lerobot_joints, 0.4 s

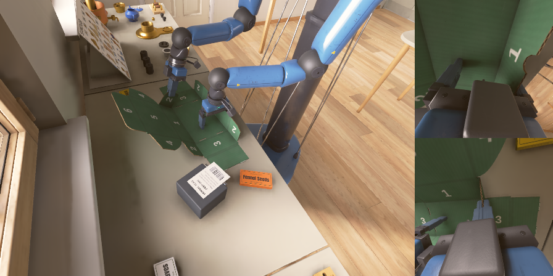R joints -7 6 91 5 -78 4, 537 -142 81, 32 12 -94, 7 -99 -10, 3. L joints -26 7 81 3 -86 -67, 433 33 15, 0 -6 -100, -100 5 0, 94. Torso joints 731. Base. Camera 829 586 710, -36 -53 -76, -86 51 5
{"right_j1.pos": -6.9, "right_j2.pos": 5.6, "right_j3.pos": 91.3, "right_j4.pos": 4.6, "right_j5.pos": -77.9, "right_j6.pos": 3.8, "right_grip.pos": 3, "left_j1.pos": -25.5, "left_j2.pos": 6.7, "left_j3.pos": 80.5, "left_j4.pos": 3.2, "left_j5.pos": -86.1, "left_j6.pos": -67.3, "left_grip.pos": 100, "t1.pos": 731.0, "forward.pos": 0.0, "left.pos": 0.0, "turn_left.pos": 0.0}

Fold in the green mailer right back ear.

{"right_j1.pos": -11.0, "right_j2.pos": 11.8, "right_j3.pos": 84.6, "right_j4.pos": -2.8, "right_j5.pos": -83.1, "right_j6.pos": 12.2, "right_grip.pos": 5, "left_j1.pos": -24.8, "left_j2.pos": 8.1, "left_j3.pos": 77.1, "left_j4.pos": 4.8, "left_j5.pos": -86.4, "left_j6.pos": -68.8, "left_grip.pos": 100, "t1.pos": 730.2, "forward.pos": 0.0, "left.pos": 0.0, "turn_left.pos": 0.0}
